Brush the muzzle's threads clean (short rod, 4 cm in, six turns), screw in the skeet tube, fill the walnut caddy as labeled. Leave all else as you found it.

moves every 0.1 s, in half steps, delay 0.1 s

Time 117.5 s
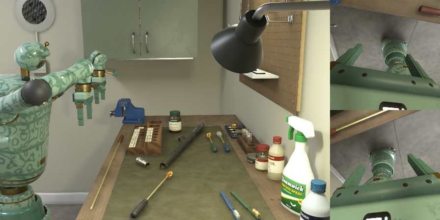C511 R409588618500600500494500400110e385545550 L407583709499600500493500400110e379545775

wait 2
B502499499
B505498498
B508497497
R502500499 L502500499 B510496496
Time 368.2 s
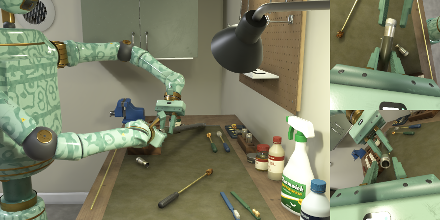C511 R488586572531521593589527464037e412569480 L493593583480583448407500537028e450515649

R498498501464476397500
R500498500463476396500
R499500498461476397500
R497500500462476399500
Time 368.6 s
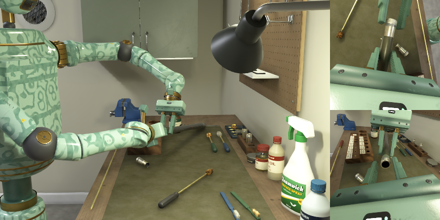C511 R488586572531521593579440487037e411570480 L493593583480583448407500537028e450515649

R497498500464474397500
R500498500464474397500
R500498500464476397500
R497498500463476396500
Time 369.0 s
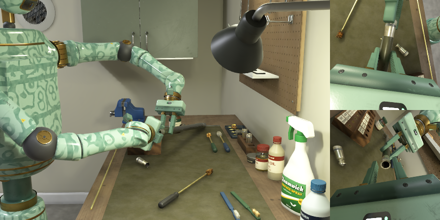C511 R488586572530521593524404514037e411570480 L493593583480583449407500537028e450515649

R497500500463476396500
R497500500464476397500
R497498500465476399500
R499498498465474399500
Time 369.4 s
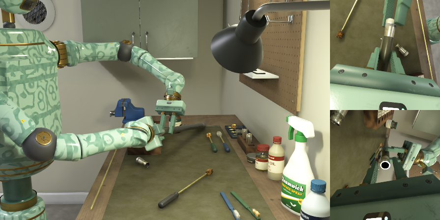C511 R488586572531521593448422535037e411570480 L493593583480583448407500537028e450515649

R500500500463474396500
R498498501464476397500
R497498500465476399500
R497498500463476400500
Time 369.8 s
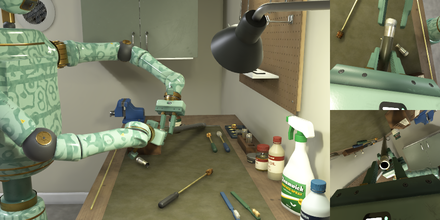C511 R488586572531521593406492533037e411570481 L493593583480583448407500537028e450515649

R497498500464476397500
R498498501463474396500
R500500500465476406500
R499498498479486441500
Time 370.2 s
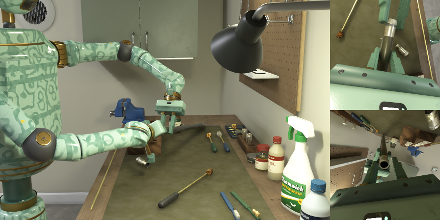C511 R488586572530522593428569507037e411570481 L493593583480583449407500537028e450515649

R497498500493496478500
hold
R498498501500500500463
hold
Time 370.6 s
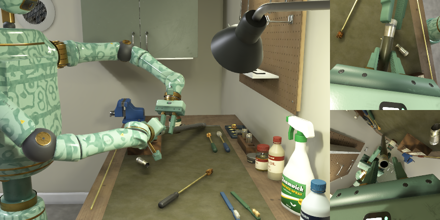C511 R488586573531521593432573506033e411571481 L493593583480583448407500537028e450515649

hold
hold
R497500500503500508500
R497500500515510544500e498502507
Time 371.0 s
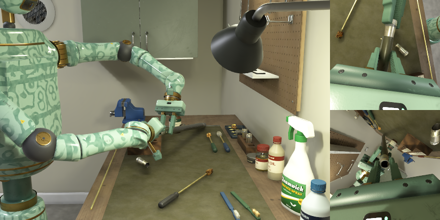C511 R488586573531521593430571507024e411571481 L493593583480583449407500537028e450515649

R497500500528520581500
R497500500534522597500
R497500500535524601500
R497500500536524603500
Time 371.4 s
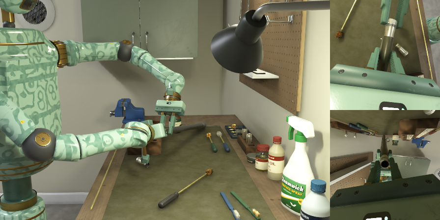C511 R488586572531521593405498532024e410571481 L493593583480583449407500537028e450515649

R497500500536524603500
R497500500536524603500
R497498500536524603500
R497498500536524603500
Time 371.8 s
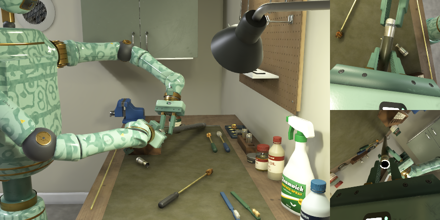C511 R488586572531521593435434537024e411570481 L493593583480583449407500537028e450515649

R497498500537524604500
R497500500536524603500e498504501
R497500500536524603500
R497500500535526604500
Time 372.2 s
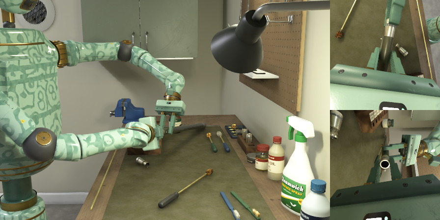C511 R488586572531520593507402519024e411571481 L493593583479583449407500537028e450515649

R497498500535524604500
R497498500535524604500
R497500500535524604500
R497498500535522601500
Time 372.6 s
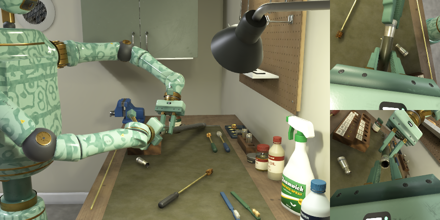C511 R488586572532521593575435489024e411570480 L493593583480583449407500537028e450515649

R497500500536522603500
R497498500536522603500
R497498500536524605500
R497498500536524603500
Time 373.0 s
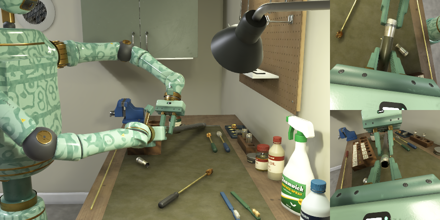C511 R488586573531521593591521465024e412569480 L493593583480583449407500537028e450515649

R497498500536524603500e500500500
R497498500536524603500
R497498500534522597514
R497500500521514559500
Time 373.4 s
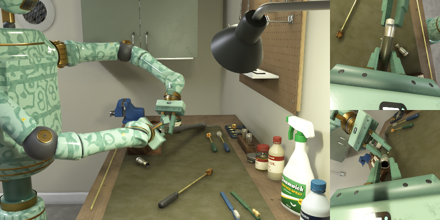C511 R488586573530521593547582466038e412569480 L493593583480583448407500537028e450515649

hold
hold
hold
hold
R500498500485490456500
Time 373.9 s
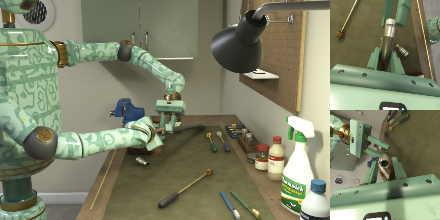C511 R488586573530521593543584467038e412569479 L493593583480583448407500537028e450515649

R500498500470480415500
R497498500463476400500
R497498500465476399500
R497498500464476397500
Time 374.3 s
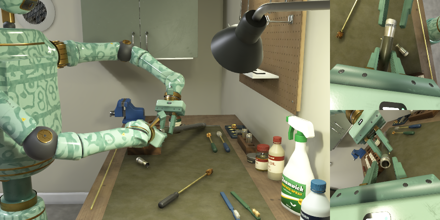C511 R488586573530521593589527464038e412569480 L493593583480583448407500537028e450515649

R498498501463476396500
R500500500464476397500
R499500498464476397500
R499498498464476397500
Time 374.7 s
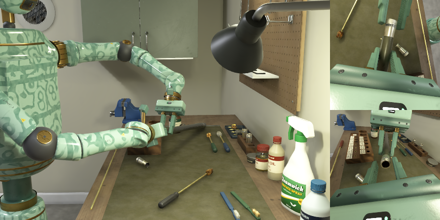C511 R488586573531521593579440487038e411570480 L493593583480583448407500537028e450515649

R497498500462476399500
R498498501464476397500
R500498500464476397500
R497500500464476397500
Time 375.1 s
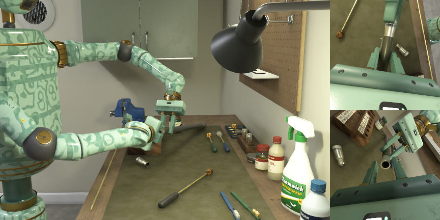C511 R488586573531521593523404514038e411570481 L493593583480583448407500537028e450515649

R497500500462476399500
R497500500464476397500
R498498501464474397500
R498498501464474397500
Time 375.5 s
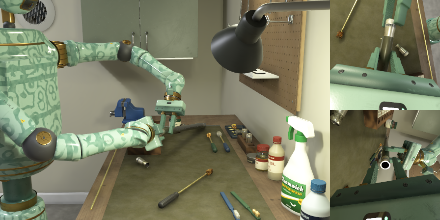C511 R488587573531521593448422535038e411570481 L493593583480583448407500537028e450515649

R499498498464476397500
R497498500464476397500
R497498500462476399500
R498498501464476397500
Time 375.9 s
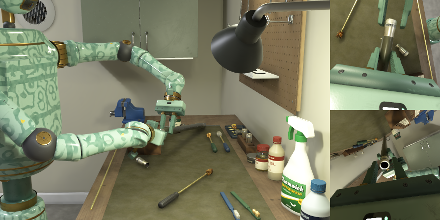C511 R488586573531521593405502531038e411570481 L493593583480583448407500537028e450515649

R499500498464474397500
R497500500464474397500
R499498498463476396500
R498498501464476397500
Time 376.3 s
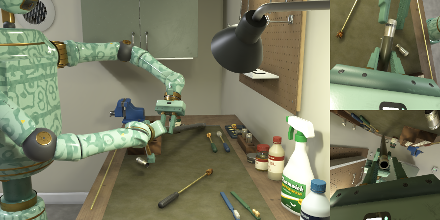C511 R488586573531521593426567509038e411571481 L493593583480583448407500537028e450515649

R498498501465476406500
R497498500479486441500
R499498498493496478500
hold
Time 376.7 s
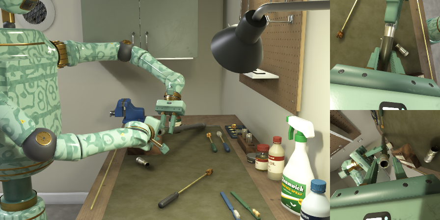C511 R488586573531521593464593491038e411571481 L493593583480583448407500537028e450515649

hold
hold
R497498500500500500494
hold
hold
